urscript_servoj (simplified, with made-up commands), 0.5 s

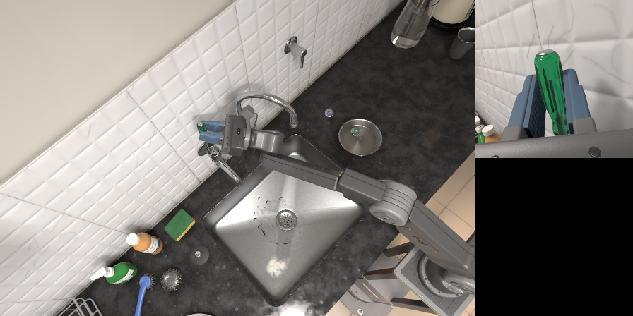R joints -16 47 65 -35 -49 34, 686 238 1235, 69 65 32, 68 -73 0, 21. Camera 290 356 1914, 37 -17 -91, -67 -73 -14
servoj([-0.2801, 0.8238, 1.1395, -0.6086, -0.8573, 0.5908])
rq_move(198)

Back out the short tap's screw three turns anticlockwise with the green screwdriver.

servoj([-0.1642, 1.0924, 0.6808, -1.0647, -1.1354, 1.1475])
rq_move(255)
